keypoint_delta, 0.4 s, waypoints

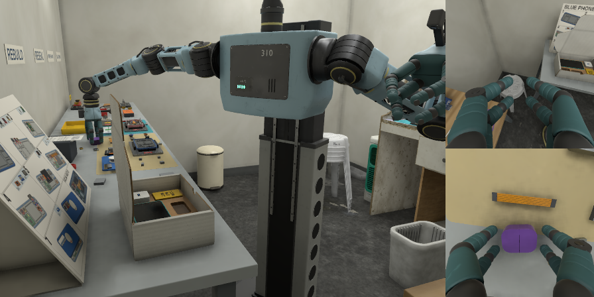R -537 323 1379, 0 100 -1, 49 -1 -87, 69, tips 18 -43 131, 19 42 131, -19 43 131, -19 -42 131. L 286 70 520, -68 57 -46, -56 0 83, 20, tips 19 18 131, 19 -18 131, -19 -18 131, -19 18 131. Base. Camera 1166, 0 26 97, 100 0 0

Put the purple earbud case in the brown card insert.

R500503500509499486491499517t500511500i500488500m500488500r500512500 L500500500503500497498500504t500500499i500500500m500500500r500500500 B500500500
